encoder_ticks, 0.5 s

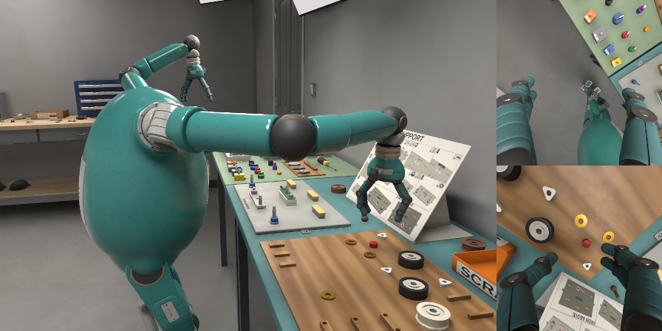R joints 69 72 -57 76 -89 92 76, 504 -422 106, -2 3 -100, -54 84 3, 65, tips 0 -42 146, 12 40 147, -12 40 146. L joints 102 123 -70 101 -69 113 -44, 249 542 348, 5 2 -100, 65 -76 2, 126, tips 0 75 145, 12 -74 147, -12 -74 147. Torso joints 489. Base. Camera -123 -1192 469, 32 92 -24, 94 -34 -2
2836,2872,1402,2916,1035,3093,2914,65,0,-42,146,12,40,147,-12,40,146,3212,3444,1253,3200,1265,3329,1549,126,0,75,145,12,-74,147,-12,-74,147,489,0,0,2048

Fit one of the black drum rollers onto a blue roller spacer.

2822,2815,1389,2647,1012,3045,2742,65,0,-42,146,12,41,147,-12,41,146,3212,3444,1253,3200,1265,3330,1549,126,0,75,145,12,-74,147,-12,-74,147,489,0,0,2048
